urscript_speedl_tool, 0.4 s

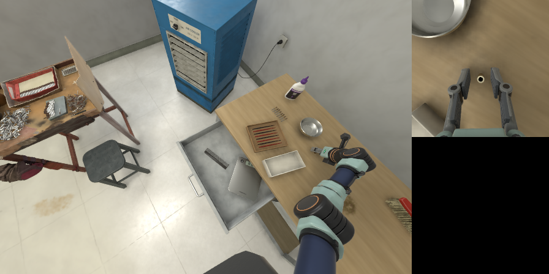R 599 711 194, 19 90 39, 90 0 -43, 34. Base. Camera 868, 0 93 36, 100 0 0

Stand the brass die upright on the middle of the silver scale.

speedl(in_tool([-0.002, 0.001, 0.001, -0.01, 0.00, 0.02]), a=5)
rq_move(252)
set_base([0.000, 0.000, 0.000])
